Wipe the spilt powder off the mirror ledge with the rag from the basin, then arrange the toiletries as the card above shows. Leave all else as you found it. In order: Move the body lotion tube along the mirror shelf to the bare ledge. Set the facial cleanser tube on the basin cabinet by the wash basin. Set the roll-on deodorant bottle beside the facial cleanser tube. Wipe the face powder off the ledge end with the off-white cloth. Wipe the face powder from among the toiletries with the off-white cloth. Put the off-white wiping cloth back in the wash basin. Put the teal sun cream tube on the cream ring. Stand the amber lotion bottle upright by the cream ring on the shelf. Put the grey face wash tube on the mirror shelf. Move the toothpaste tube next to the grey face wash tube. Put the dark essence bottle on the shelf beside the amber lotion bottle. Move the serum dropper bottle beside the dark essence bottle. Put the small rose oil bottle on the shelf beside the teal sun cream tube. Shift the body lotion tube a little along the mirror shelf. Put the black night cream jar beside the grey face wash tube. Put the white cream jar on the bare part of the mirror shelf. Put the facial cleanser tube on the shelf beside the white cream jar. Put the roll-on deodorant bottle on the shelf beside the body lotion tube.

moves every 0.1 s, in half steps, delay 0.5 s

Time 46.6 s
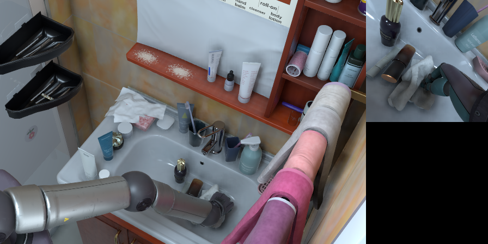C554 R542880434500600500549500587000t515550623i524547625m505548624r490540561l479540555e480759388

R483388539503498499500t500495501i500501500m501503501r499501499e514384515
R474388534505496497500t500493501i500503501r500500502l500499503
R464384528506494496500r500500505l501498505
R455380523508494496500t500506497i497496498m500496498r500500503l501499503
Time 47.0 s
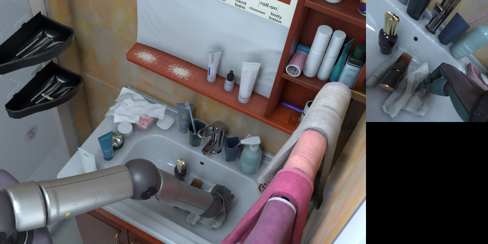C554 R541869439500600500549500587000t515550623i524547625m506548625r490541558l479541552e484743393

R448376523506492496500t501510495i498494497m499495497r500501497l500501498
R446376523506492496500t502509496m499496498r500501497l500501498
R443374526506490496500t502507496i499496498m499498499r500501497l500501498
R441372527508490496500t501501498i499499500m499500500r500501497l500501498
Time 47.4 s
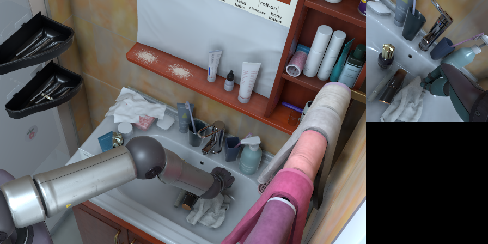C554 R539852446501600501548498588000t516547624i525550626m506550625r490541558l478541553e486725394

R440368529508490496500t500498500i500501501m499502501
R440366531508490496500t500498500r499500500l501500500
R439364533508490496500r500499503l501499502
R438364537508492496500l501499503
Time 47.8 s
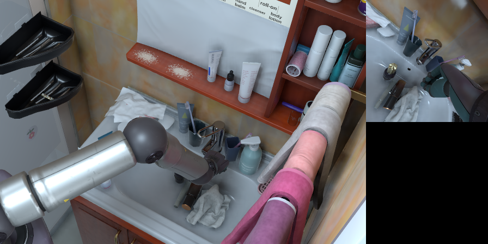C554 R532833450504600505545494589000t515548623i525549625m505548624r490542558l478541553e485704393

R439364539508492496500r500500503l500499502
R440366543508492496500m500502501r500500502
R440368548509494497500t500499500l500500501
R441370552509494497500
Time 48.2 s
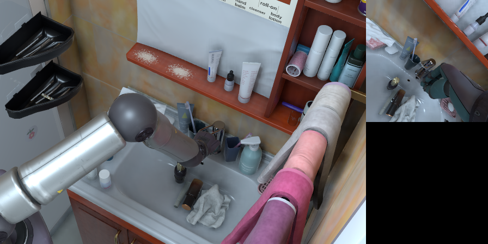C554 R523812455506599509540489591000t515546622i525551626m504549624r490542556l478542551e478686392

R442372555511496497500
R444372562512498495500e440436483
R447376567512500495500e440444491
R449382574514500496500
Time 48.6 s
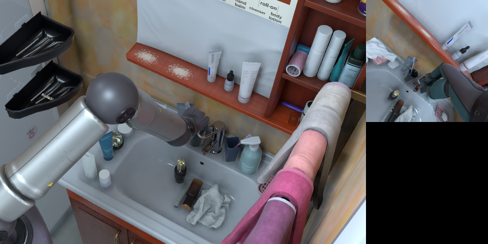C554 R514791461508599513535485592000t515546622i525551626m504549625r490542560l478540554e469670389

R453392581514504496500
R457404587516506495500
R465416596516510495500t501499500
R472432605519514494500
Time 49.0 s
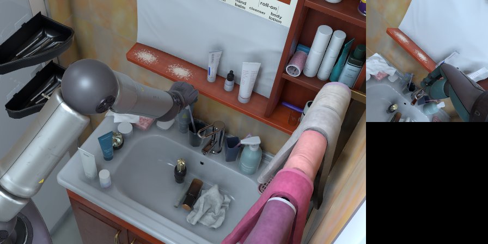C554 R506771471510598519533478592000t515546622i525551626m504549625r490542560l478541555e459659386

R484452613519518494500
R496474616519520494500
R508492606516516495500
R513504584512512495500
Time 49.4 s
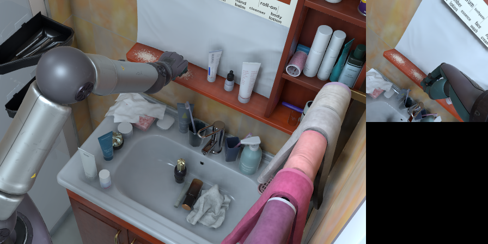C554 R498755484512596526535471589000t515545622i525551626m504549625r490542560l478541555e450654389

R512508552
hold
hold
hold
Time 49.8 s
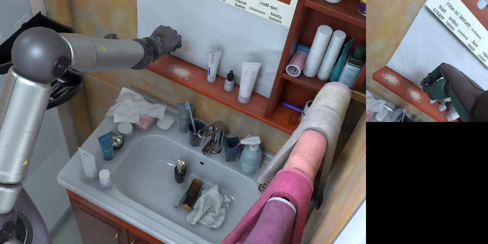C554 R496748502518592534542462582000t516545622i525551626m504550625r490542560l478541555e438658404

hold
hold
hold
R501498496m500500501
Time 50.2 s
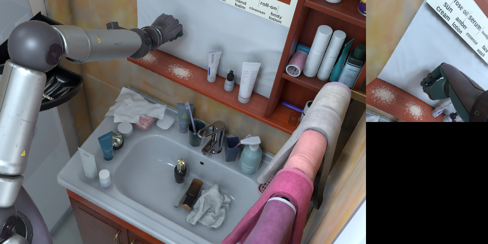C554 R498749511520591537544458579000t516545622i525551626m504550625r490542560l478541555e435663410

R502498494m501500500
R504498495
hold
hold
Rm500499500
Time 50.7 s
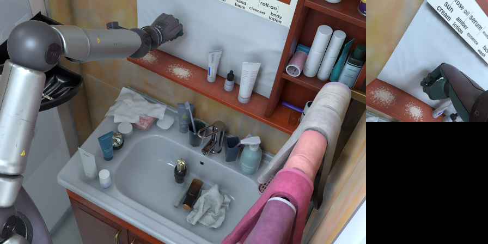C554 R498749512520591537544458579000t516545622i525551626m504550625r490542560l478541555e435663410

hold
hold
R502512482501502498500t500497501i501503501m499503501r500500501l501499501
R507530465t500483502i503516503m500516502r500500502l500500502
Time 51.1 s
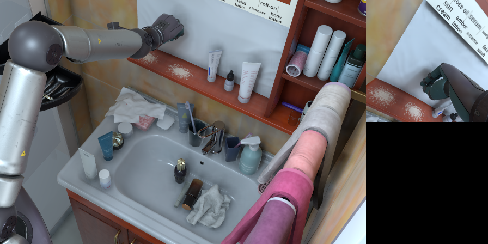C554 R498749511520591537544458579000t516544622i525551626m505550625r490542560l478541555e436663410

R512554439502502494500t500468502i501528502m500530502r500500503l500500502
R516572417503502490500t500467500i500530500m501530499l500500502
R518586401505502485500t500478499i499521498m501520498r500500502e465534543
R521592391506502483500t499491499i498512497r500500502l500500502e472546548
R524600388506504483500i498504497
R526604388505506485500t500500501r500499501l500500501
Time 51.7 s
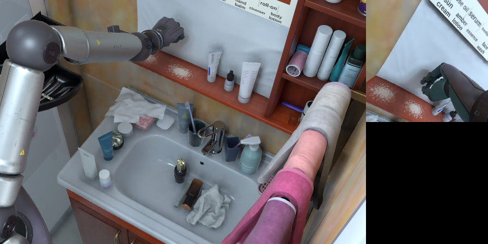C554 R499753508522590537544457579021t516529624i527565629m505566627r490542562l478540556e434664412

R528608394504508489500i499499499r500499501l501499501
R531612399502510492500
R535616404499514497500t500501500m500499500
R536620409497516501500e541592534
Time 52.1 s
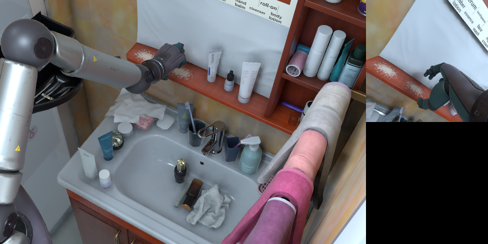C554 R503767492529587539542452577063t515508623i525586626m506586626r490542565l478540558e429669418

R539622414496520505500
R540624421495522509500
R544624424493524515500
R546624429492526518500
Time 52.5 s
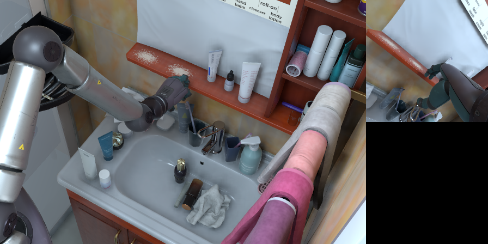C554 R508784477535585539543448574062t516508624i524585625m506586626r490541566l479539559e433681425

R548626431489528522500e556582497
R549626434488528523500e555584493
R551626434485530527500
R553626435484530529500
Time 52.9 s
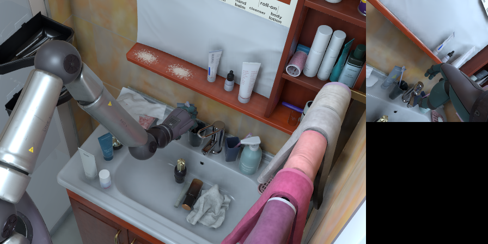C554 R514804464536588533553452570061t516509624i524585625m506585626r490540566l479539559e441695428

R553626435483532532500
R555626436483532534500
R552624437483532534500
R551618439483530534500
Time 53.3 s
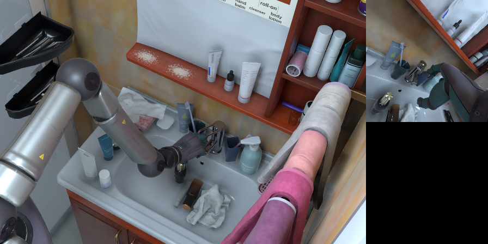C554 R522824454528593522568464564061t516509624i524585625m506585626r490540566l479539559e450708428

R542602448484524529500
R533582458489518522500
R519550473492510512500
R509526484
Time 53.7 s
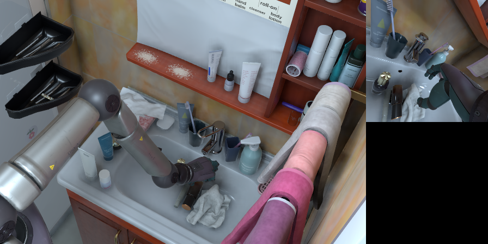C554 R530845444514599509583483553061t516509624i524585625m506585626r490540566l479539559e462720421

hold
hold
hold
hold
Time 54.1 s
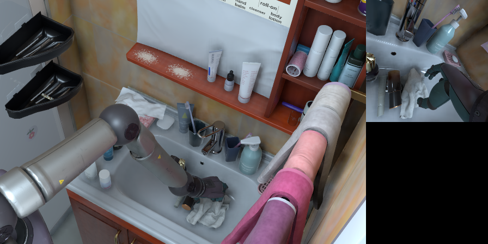C554 R536859437501600501590499544061t516509624i524585625m506585626r490540566l479539559e471730413

hold
hold
hold
R497498501
hold
